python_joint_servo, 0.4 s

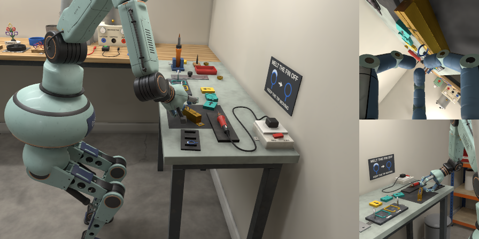R joints 49 32 112 72 76 101, 403 -177 57, 54 68 -49, -84 48 -25, 13, tips 0 -14 132, 14 8 133, -12 7 133. Torso joints 154. Base. Camera 243 -1090 462, 13 88 -46, 99 -12 6
arm.servo_j([0.855, 0.555, 1.962, 1.250, 1.326, 1.759])
arm.gripper.move(0.013)
arm.move_thumb(0.000, -0.014, 0.132)
arm.move_index(0.014, 0.008, 0.133)
arm.move_middle(-0.012, 0.007, 0.133)
torso.move(0.154)
base.move(0.000, 0.000, 0.000)

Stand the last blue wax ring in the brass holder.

arm.servo_j([0.885, 0.461, 1.904, 1.119, 1.308, 1.645])
arm.gripper.move(0.012)
arm.move_index(0.013, 0.007, 0.133)
